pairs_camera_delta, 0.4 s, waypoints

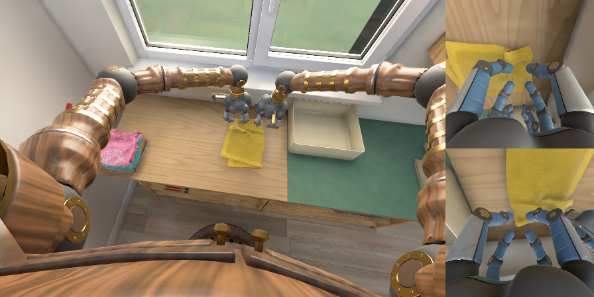R 210 -144 1002, -10 36 93, -59 -77 24, 44, tips 0 -32 179, 32 0 179, 0 32 179, -31 0 179. L 75 -168 1019, 7 38 92, -59 -73 34, 44, tips 0 32 179, 32 0 179, 0 -32 179, -31 0 179. Base. Camera 1772, 0 -47 -88

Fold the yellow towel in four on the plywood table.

R: position x=-56 y=+126 z=-62 rotation rx=-1.9 ry=+5.8 rz=-1.8 grip=+1 thumb thumb_x=+0 thumb_y=+0 thumb_z=+0 index index_x=+0 index_y=+0 index_z=+0 middle middle_x=+0 middle_y=+0 middle_z=+0 ring ring_x=+0 ring_y=+0 ring_z=+0 | L: position x=-14 y=-16 z=+15 rotation rx=+0.2 ry=+2.4 rz=-1.2 grip=+1 thumb thumb_x=+0 thumb_y=+1 thumb_z=+0 index index_x=+0 index_y=+0 index_z=+0 middle middle_x=+0 middle_y=+0 middle_z=+0 ring ring_x=+0 ring_y=+0 ring_z=+0 | base forward=+0 left=+0 turn_left=+0.0
